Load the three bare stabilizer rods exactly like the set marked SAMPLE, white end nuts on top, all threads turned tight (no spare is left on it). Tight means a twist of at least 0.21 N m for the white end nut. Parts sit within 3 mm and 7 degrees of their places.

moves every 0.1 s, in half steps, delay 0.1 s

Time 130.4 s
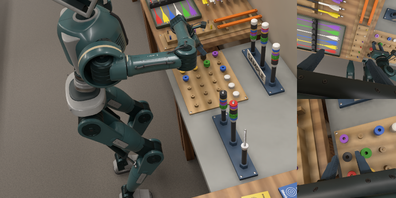C545 R517799610547588510521500402044e495738531 L504719670500600500521500402110e431682681

hold
R500512500
R500524502
R500538502
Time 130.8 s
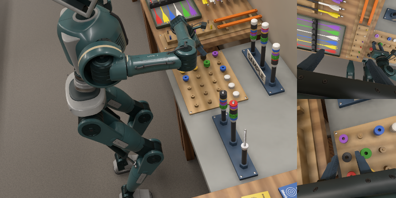C545 R517801610547588510521500402044e495738531 L504719670500600500521500402110e431682681

R500544502e495516507
R500536500
R500520500
R500510500
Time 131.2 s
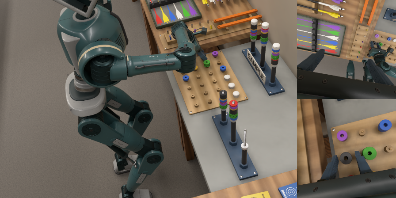C545 R517809610547588510521500402044e494742532 L504719670500600500521500402110e431682681

hold
hold
R498500500500500500473
hold
R500500500
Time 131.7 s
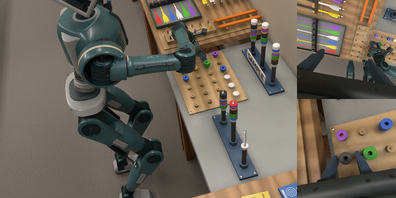C545 R517809610547588510521500402040e494742532 L504719670500600500521500402110e431682681

hold
hold
hold
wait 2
R500484500
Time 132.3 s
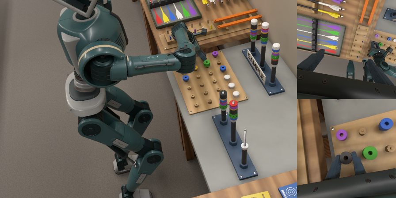C545 R517809610547588510521500402028e494742532 L504719670500600500521500402110e431682681

R500468498
R500454488
R499448472
R499450439
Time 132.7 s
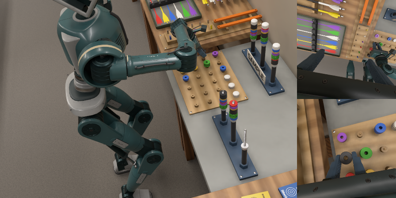C545 R517802608547588510521500402028e495739530 L504719670500600500521500402110e431682681

R499456409
R497458389500500500500
R496456383e495464379
R497454378e484464381
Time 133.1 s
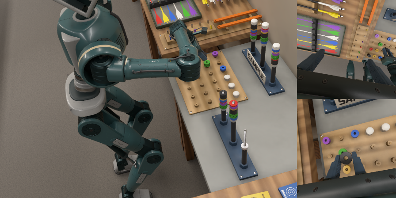C545 R517793592547588510521500402028e497733512 L504719670500600500521500402110e431682681

R497454378e473464377
R497454378
R495456379
R495454379500500498500
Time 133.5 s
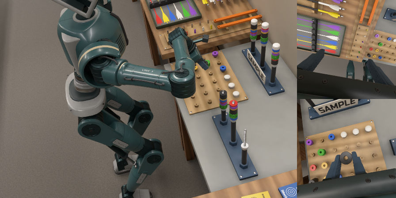C545 R516782562546588511521500402028e491726485 L504719670500600500521500402110e431683681

R495454379
R497454378e405482394
R497456376498500500500
R497454378
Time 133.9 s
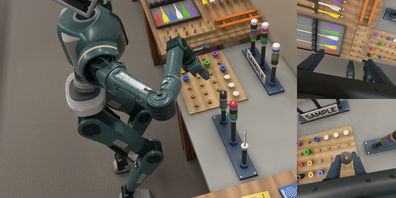C545 R514772536547588511521501402028e473723460 L504719670500600500521500402110e431682681

R497454378
R497454378
R497456378498502500500
R501456378
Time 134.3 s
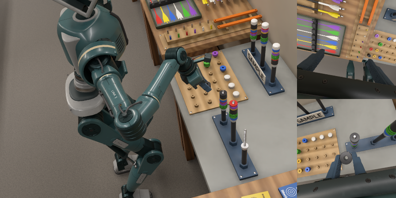C545 R513762510547588511522501402028e448724444 L504719670500600500521500402110e431682681

R509460378
R524470377
R538480379
R551492384498500498500
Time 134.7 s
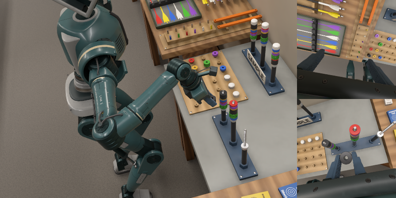C545 R517755483546588511521501402028e431727439 L504719670500600500521500402110e431682681

R561498391
R562502399
R557502414
R541504439
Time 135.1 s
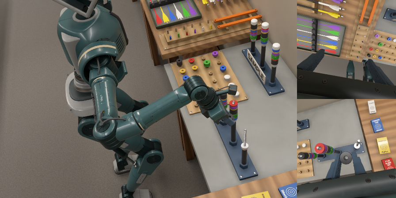C545 R529755460547588511521501402028e432726439 L504719670500600500521500402110e431682681

R525502463
R511500484
hold
hold
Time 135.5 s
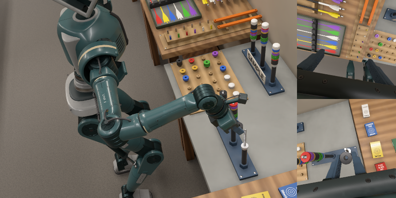C545 R533755453547588510521500402028e435726440 L504719670500600500521500402110e431682681

hold
hold
R500500502
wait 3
R504500501
R511502504
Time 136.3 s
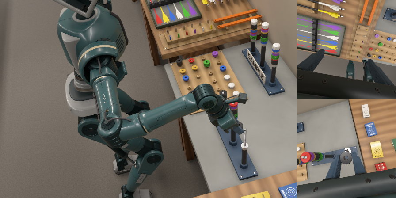C545 R534755453547588510521500402028e435726440 L504719670500600500521500402110e431682681

R519504505
R525506505
R521504504
R515504503
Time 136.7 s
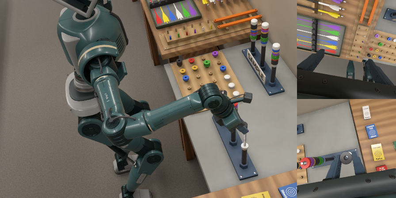C545 R538756454547588510521500402028e439725441 L504719670500600500521500402110e431682681

R506504501
R502506502
R500508502
R500516500
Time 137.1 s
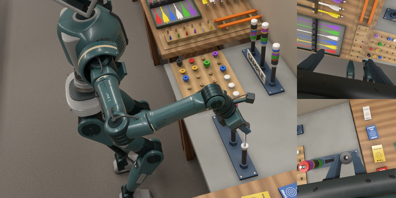C545 R539757455547588510521500402028e441725441 L504719670500600500521500402110e431682681

R500534500
R500554500
R500570500
R500576500
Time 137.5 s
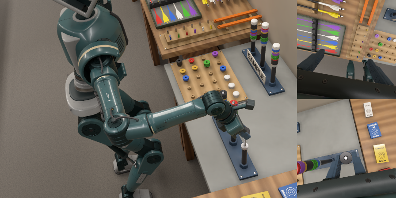C545 R539767455547588510521500402028e439726441 L504719670500600500521500402110e431682681

R498564500
R498546500
R500526500
R500510502502500500516
